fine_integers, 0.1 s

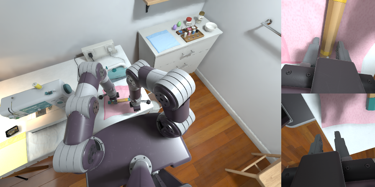R 294 -88 71, 0 0 -100, 99 -15 0, 30. L 430 60 36, -1 0 -100, -99 15 1, 40. Base. Camera 3 -21 924, 42 -15 -89, -32 -95 0
29371,-8766,7099,23782,20485,-68,2966,42952,5958,3639,20463,-23780,-129,3997,0,0,0

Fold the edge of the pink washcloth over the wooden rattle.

29571,-7234,6529,23787,20488,-53,2965,42254,6429,5356,20410,-23719,-72,3397,-2,1,1
